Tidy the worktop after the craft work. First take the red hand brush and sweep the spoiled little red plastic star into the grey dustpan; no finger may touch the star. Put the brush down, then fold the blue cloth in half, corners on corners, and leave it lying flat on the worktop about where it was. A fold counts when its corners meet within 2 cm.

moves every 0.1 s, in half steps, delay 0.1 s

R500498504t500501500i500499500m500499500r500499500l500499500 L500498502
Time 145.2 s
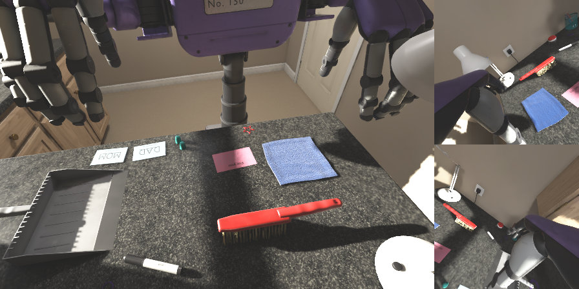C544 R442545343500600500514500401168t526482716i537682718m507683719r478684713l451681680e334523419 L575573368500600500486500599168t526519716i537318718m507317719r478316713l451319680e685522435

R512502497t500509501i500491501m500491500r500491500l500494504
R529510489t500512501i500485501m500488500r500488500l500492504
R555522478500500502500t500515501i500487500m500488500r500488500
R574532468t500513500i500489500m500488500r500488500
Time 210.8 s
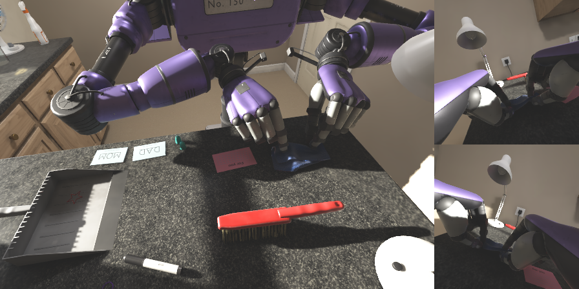C544 R541619367542583464512456411000t527570715i529599718m512579610r482575598l461573589e392585384 L567619370467584457487541590000t527430716i529403718m511421609r483425598l462427589e705580462

R502500504500500500500t499485503i498509502m499498516r500496513l502495510 L500500504t499515502i498489502m500504514r500503509l502504512
Rt499485502i498511502m499499510r500498508l501497510 L500498502t499515502i498487502m499501514r500502512l501503510
Rt500491501i499506501l500499507 Li499492501m499500509r500501508l500502507
R500498502t500497500m500500504r500500504l501500503 Lt500503500i499498500m500500504r500501505l500500503
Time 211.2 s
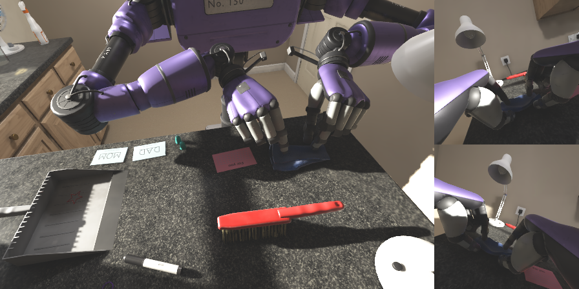C544 R541619367542583464512456411011t526556717i527609719m511576623r483571610l463568601e393585384 L567619370468585458488541591011t526445717i527391720m511425627r483429612l463431601e705579462

Rm500499506l501500502 Lm500499502r500500502l501501502
Rm500500504r500500504 Lm500499501
Rt500499501m500501503r500500503 Li501500500m499499501
hold
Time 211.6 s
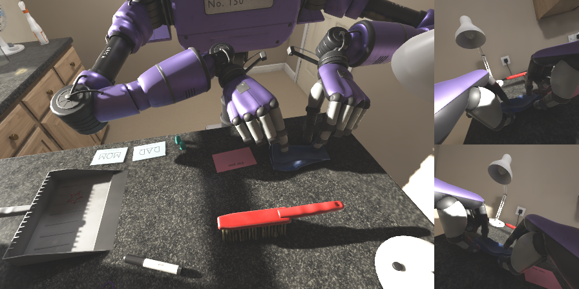C544 R541619367542583464512456411012t526555717i527610719m511576628r483571614l463568604e393585384 L567619370468585458488541591013t526446717i527390720m511424630r483429616l463432604e705579462

Lm499500500
Lm499500500
Rt500498500
Lm499500500
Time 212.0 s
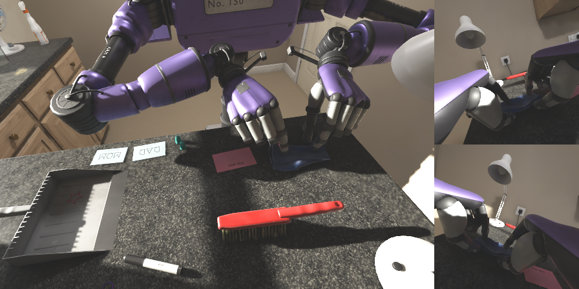C544 R541619367542583464512456411012t526555718i527610719m511576630r483571616l463568604e393585384 L567619370468585458488541591013t526446717i528390720m510424630r483429616l463432604e705579462

R500496500504500500500 L500494502504500500500i501500500
R500486498510500501500 L502486502512500501500m499500500
R499474494518500502500 L504474498520500502500m498500500
R495466491526500505500t500501500 L507466493526500503500i501500500
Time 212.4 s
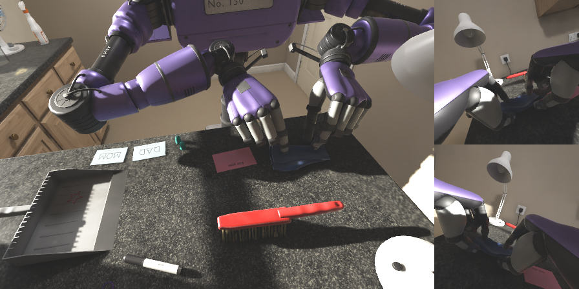C544 R541617367542585469512461409014t526553718i527610719m511576630r483571616l463568604e392584384 L567617370467587463488535593013t526446717i529391720m509423630r483429616l463432604e706577461

R496468485532500506500t500501500e485456492 L508468485532500504500m498500500e495440473
R499480476534500504500e484464496 L507482477534500502500i501499500e492448469
R501494470534500504500e486478498 L505492470534500504500m498501500e486464468
R502500468532500504500e490488501 L505500470532500504500e486478468
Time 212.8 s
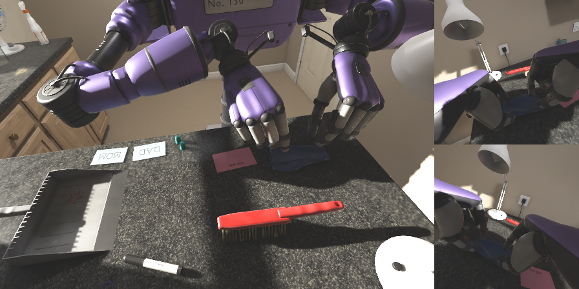C544 R540614364538592490512484402013t526554718i527610719m511576630r483571616l463568604e391575382 L569614368464592484487512598013t526446717i531392719m507423631r483429616l463432604e705566456

R501504474526500503500 L507506475526500503500i500499500m498501499e485486474
R500514482518500500500 L504514482518500502500i500498500m498500499e484500478
R499526492510500499500 L501524492512498501500i501498500m498500499
R500532496506502499500m499500500 L502530498506498501500m497500499
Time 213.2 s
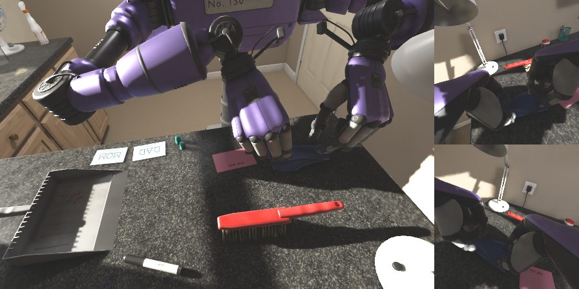C544 R540616360536593509513505401013t526554718i527610719m511576630r483571616l463568604e390573382 L569616364462592503488491599012t526446717i533393719m506423631r483429616l463432604e703561452

R500524500502502500500 L502524500502498500500i499497500m499501499
L502512502i497497500m501501499
R500490504 L500492504t500499500i496496500m503501499
R498470504 L500472504t501494499i497502500m503501497r500500497l500499498
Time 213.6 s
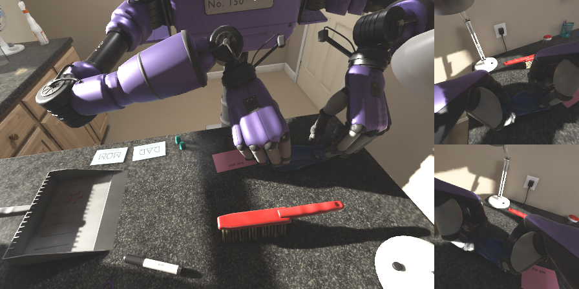C544 R540620360536593511513507401013t526554718i527610719m511576630r483571616l463568604e390576382 L570620363461592505487489599012t526446717i532393718m506423630r483429616l463432604e702563451

R496454504496500500500t500492500i499508500 L506456505496500500500t501495499i500501500m500500497r500500498
R489448507494500499500e492476497 L511446509494500499500t500502500i499497500m499500499r500500499l500500499
R475440511492500499500e478472501 L522440517492500499500t500510501i499491501m500500502r500500502l501500502
R456432515490500499500e463468508 L539432525490500497500t500511501i497489501
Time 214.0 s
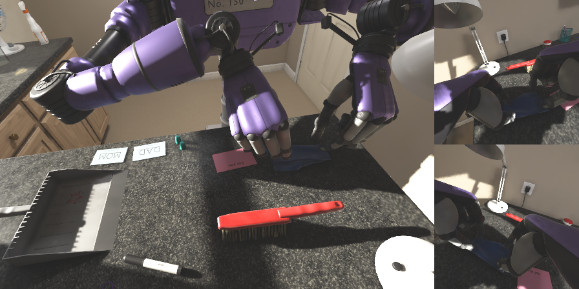C544 R539611360537593508513503401023t526547718i527616719m511577630r483571616l463568604e389572382 L571611364461592502486492599010t526444717i531392718m507424628r483429614l463432603e703560452

R442430517488500499500i500501500 L551428532488502497500i497492501
R439430519488498501500 L552428534488502499500
R448440516490498501500i501501500m499500500 L547440530490502499500i500498500e530480552
R461456510494498501500 L536456520494500499500t500501500i500499500m499500500e518482534
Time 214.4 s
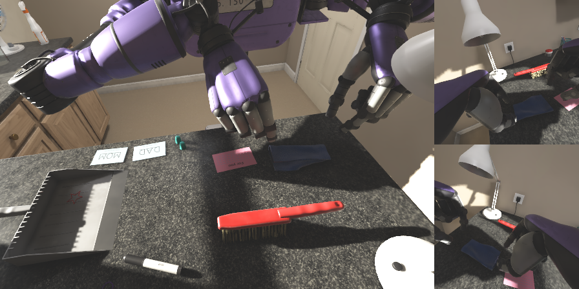C544 R527596363538592498512493401024t526546718i527617719m511577630r483571616l463568604e379564384 L582596370463593492486503599023t527453718i529383720m508424630r483429616l463431604e711554464

R475474507498500502500 L521474512498500500500i500499500
L507488507i501499500m499500500
Rm499499500 L502496502502502498500m498500500
Li501499500
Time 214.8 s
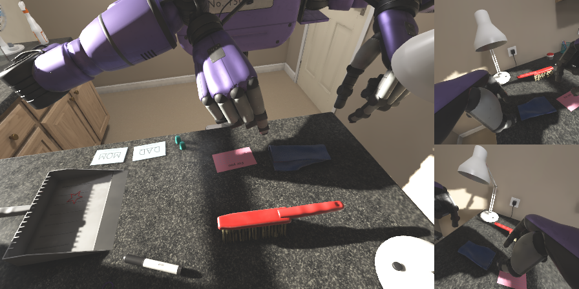C544 R522592364539592496512490401024t526546718i528617719m510577630r483571616l463568604e374561386 L586592372463592490486505599024t526454718i531383720m508424630r483429616l463431604e715551471

Ri500501500m499500500
R505504509502500500500m498500500 L492506503502500500500m499500500
R516518516506500501500i501501500 L479522506508500501500i500499500m499500500
R529538527510500501500 L461544506514500502500m498500500
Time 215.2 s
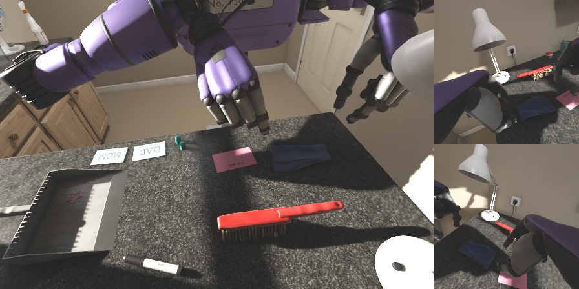C544 R523593365538592498512492401024t526546718i529617719m508576631r483571616l463568604e374561386 L585593372463593492487504599024t526454718i532383720m506424630r483429616l463431604e714551470

R542554537512500501500i501501500 L447558506518500502500i501500500
R547560544514500504500i502501500e552536484 L447562510516500502500
R545556543514500504500m499500499e546534487 L459556509510500501500m498500500
R536548536510498501500e533534496 L473548507506500501500
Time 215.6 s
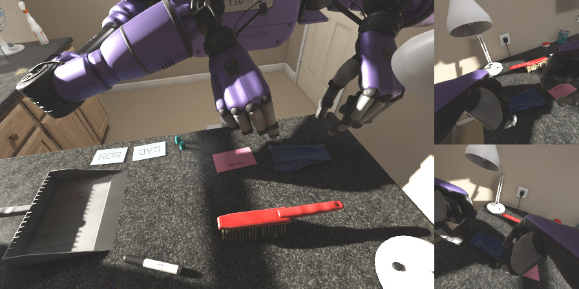C544 R532604372537593507512502401025t526546718i532618719m508576631r483571616l463568604e384566383 L575605374462592503487491599024t526454718i534383720m505424630r483429616l463431604e709555460

R524542523506500501500m499500500e516534500 L483542504i500499500
R511538511504500500500e504532504 L490530503m498500500
R505534507m499500500e493530507 L496512504i501500500
R502528502e489526509 Lm498500500
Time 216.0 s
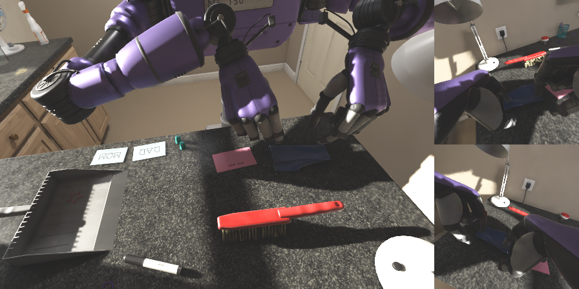C544 R536614376535593511513507401025t526546718i533618719m507576630r483571616l463568604e390572382 L572613374462592506487489599025t526454718i535382720m503424630r483429616l463431604e706559456

R501520492i501500500m499500500e489518507
R502512484
R502506482m499500500
R500500480
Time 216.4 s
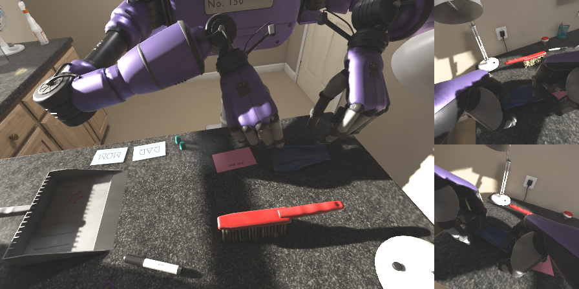C544 R537618374536593511513507401025t526546718i534618719m506576630r483571616l463568604e389574382 L572613374462592505487489599024t526454718i537382720m503424629r483429616l463431604e706560456

R500498482m499500500 Lr499500500
R500500486 L500498502
Rm499500500
Ri501500500
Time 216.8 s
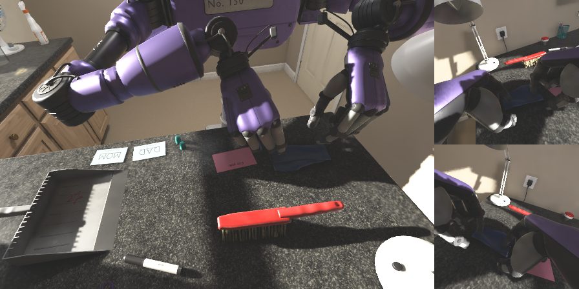C544 R537618370535593512513507401025t526546718i534618719m505576630r483571616l463568604e388575383 L572613374462592505487489599024t526454718i537382720m502424629r482429616l463431604e706560456

Rm499500500
Rm499500500
Rm499500500
Rm499500500
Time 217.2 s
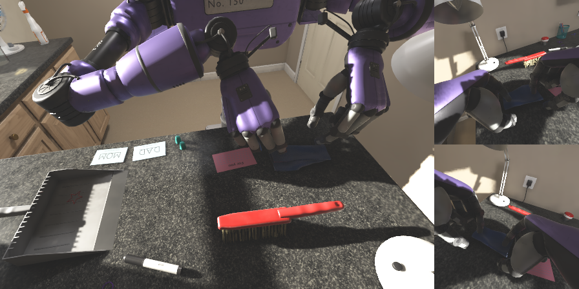C544 R537618370536593511513507401025t526546718i536617719m504576630r483571616l463568604e388575383 L572613374462592505487489599024t526454718i537382720m502424629r482429616l463431604e706560456

Rm499500500
Rm499500500
Rm499500500
hold
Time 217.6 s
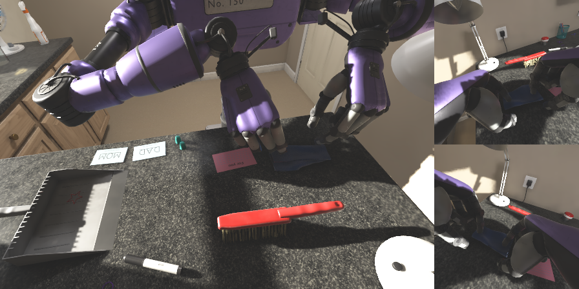C544 R537618370536593511513507401025t526546718i536617719m504576630r483571616l463568604e388575383 L572613374462592505487489599024t526454718i537382720m502424629r482429616l463431604e706560456

hold
hold
hold
hold
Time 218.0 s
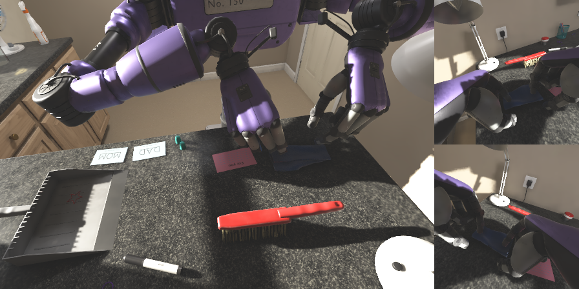C544 R537618370536593511513507401025t526546718i536617719m504576630r483571616l463568604e388575383 L572613374462592505487489599024t526454718i537382720m502424629r482429616l463431604e706560456

hold
hold
Lr499500500
hold
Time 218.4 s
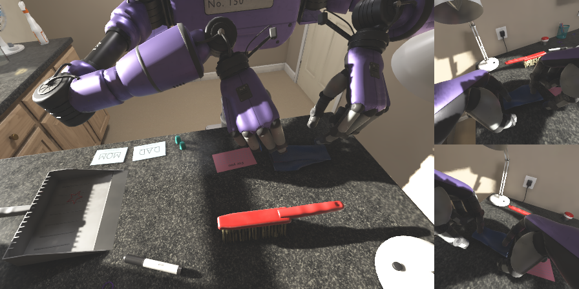C544 R537618370536593511513507401025t526546718i536617719m504576630r483571616l463568604e388575383 L572613374462592505487489599024t526454718i537382720m502424629r482429616l463431604e706560456

hold
hold
hold
hold
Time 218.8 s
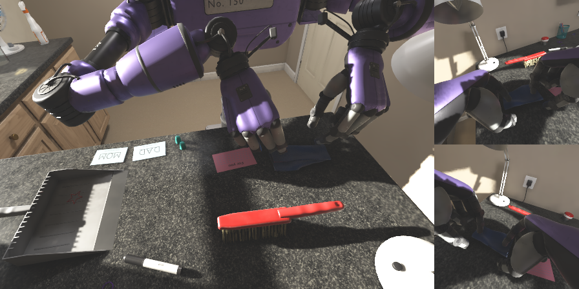C544 R537618370536593511513507401025t526546718i536617719m504576630r483571616l463568604e388575383 L572613374462592505487489599024t526454718i537382720m502424629r481429616l463431605e706560456

hold
hold
hold
hold
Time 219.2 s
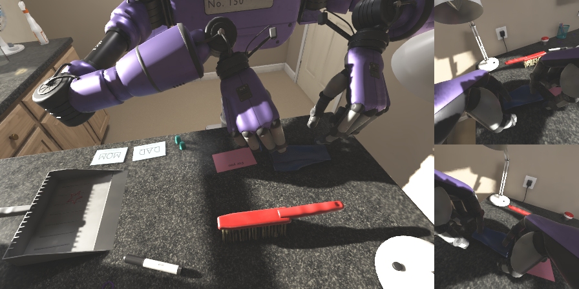C544 R537618370536593511513507401025t526546718i536617719m504576630r483571616l463568604e388575383 L572613374462592505487489599024t526454718i537382720m502424629r481429616l463431605e706560456

hold
hold
hold
hold
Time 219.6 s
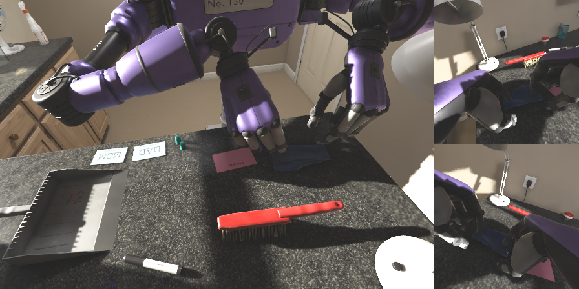C544 R537618370536593511513507401025t526546718i536617719m504576630r483571616l463568604e388575383 L572613374462592505487489599024t526454718i537382720m502424629r481429616l463431605e706560456

hold
hold
hold
hold
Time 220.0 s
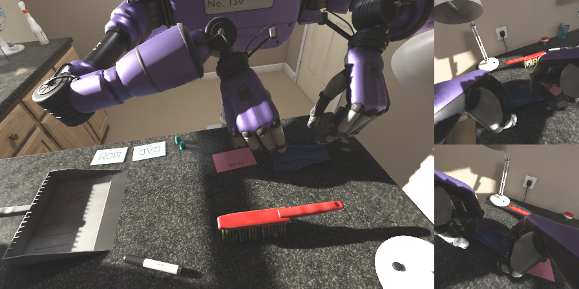C544 R537618370536593511513507401025t526546718i536617719m504576630r483571616l463568604e388575383 L572613374462592505487489599024t526454718i537382720m502424629r481429616l463431605e706560456

hold
hold
hold
R500496504
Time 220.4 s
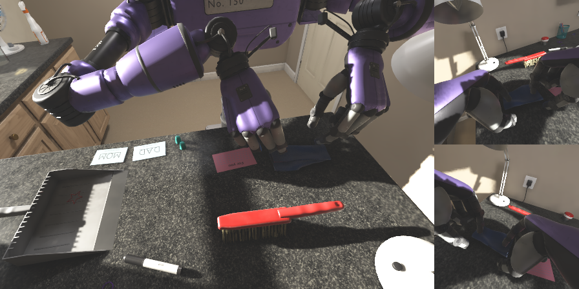C544 R537618370536593511513507401025t526546718i536617719m504576630r483571616l463568604e388575383 L572613374462592505487489599024t526454718i537382720m502424629r481429616l463431605e706560456

R498482514
R497468526
R495472546
R494488556e502500498
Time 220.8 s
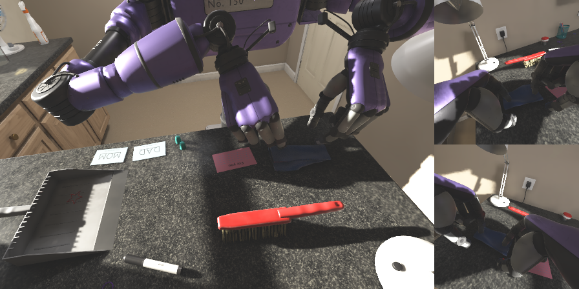C544 R536614373536593511512507401025t526546718i536618719m504576630r483571616l463568604e388574382 L572613374462592505487489599024t526454718i537382720m502424629r481429616l463431605e706560456

R493506543e498508502
R497516522e493516505
R500520502e491518507
R501516488e487514507
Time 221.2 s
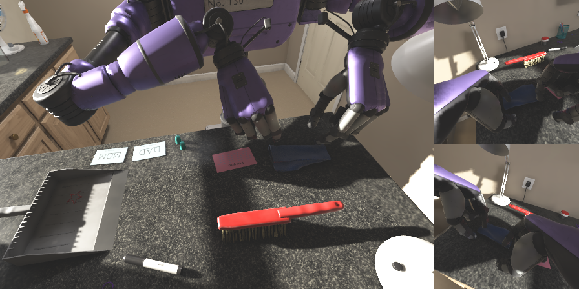C544 R535616380536593510512506401025t526546718i536618719m504576630r483571616l463568604e389574382 L572613374462592505487489599024t526454718i537382720m502424629r481429616l463431605e706560456

R500510480e487512507
R502508480e487508505
R502506480i498500500m501500500
R502506482i497500500m502500500
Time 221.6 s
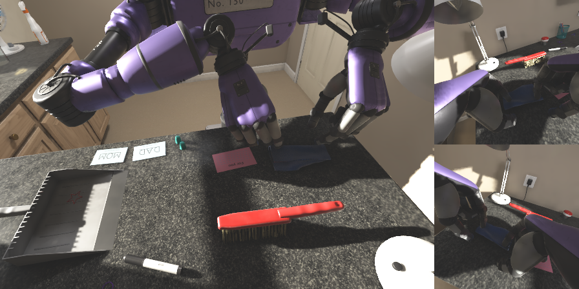C544 R535619376535593512513507401025t526546718i536618719m504576630r483571616l463568604e388575383 L572613374462592505487489599024t526454718i537382720m502424629r481429616l463431605e706560456

Ri496500500m503500500
R498500500i496500500
Ri497499500m502500501
Ri498499500m502501501
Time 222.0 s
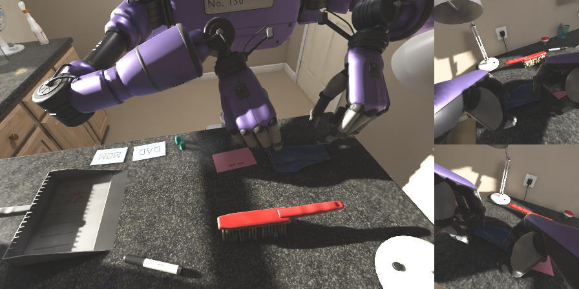C544 R535620374536593512513507401025t526546718i532619720m507576629r483571616l463568604e387575383 L572613374462592505487489599024t526454718i537382720m502424629r481429616l463431605e706560456

Ri498499500
Ri498499500
Ri497499500m501500500
Ri497498500
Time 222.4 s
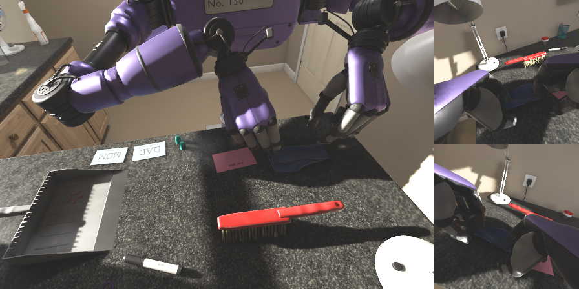C544 R535620374536593511513507401025t526546718i530619720m509576630r483571616l463568604e387575383 L572613374462592505487489599024t526454718i537382720m502424629r481429616l463431605e706560456

Ri496498500
Ri496498499
Ri496498499m501500501
hold
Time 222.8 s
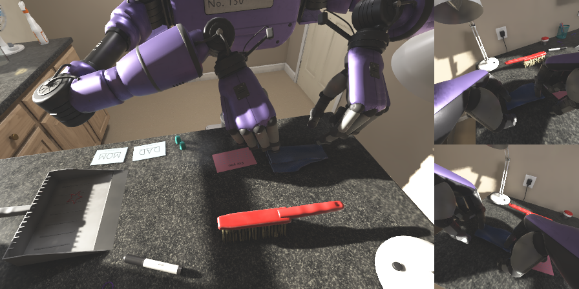C544 R535620374536593511513507401024t526546718i526617719m510576629r483571616l463568604e387575383 L572613374462592505487489599024t526454718i537382720m502424629r481429616l463431605e706560456

hold
hold
hold
hold
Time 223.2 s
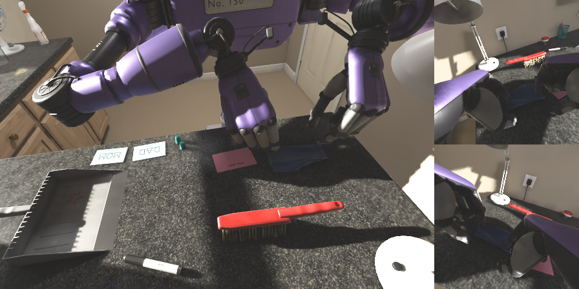C544 R535620374536593511513507401024t526546718i526617719m511576630r483571616l463568604e387575383 L572613374462592505487489599024t526454718i537382720m502424629r481429616l463431605e706560456

Ri498499500
hold
hold
hold
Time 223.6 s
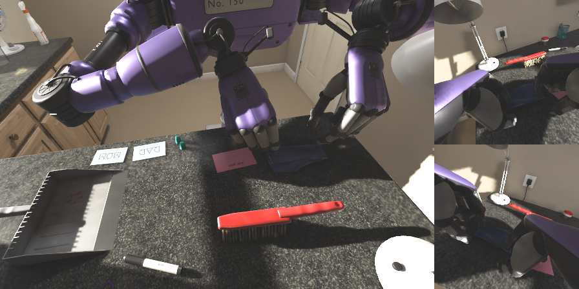C544 R535620374536593511513507401024t526546718i526617720m511575630r483571616l463568604e387575383 L572613374462592505487489599024t526454718i537382720m502424629r481429616l463431605e706560456

Ri499499499
hold
hold
Ri499500500
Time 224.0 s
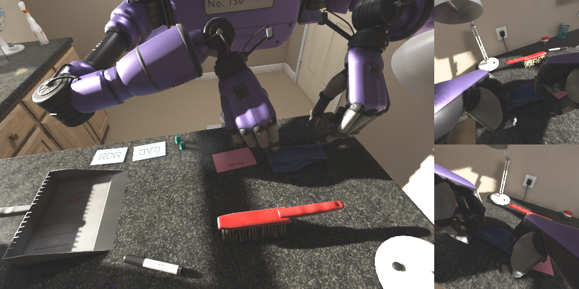C544 R535620374536593511513507401024t526546718i526617719m511576630r483571616l463568604e387575383 L572613374462592505487489599024t526454718i537382720m502424629r481429616l463431605e706560456

hold
hold
Ri499500500
Ri499501500
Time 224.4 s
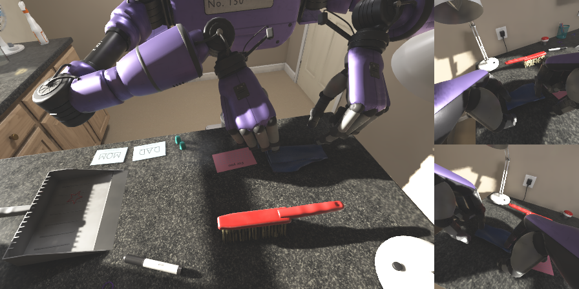C544 R535620374536593511513507401024t526546718i526617719m511576630r483571616l463568604e387575383 L572613374462592505487489599024t526454718i537382720m502424629r481429616l463431605e706560456

hold
hold
hold
hold
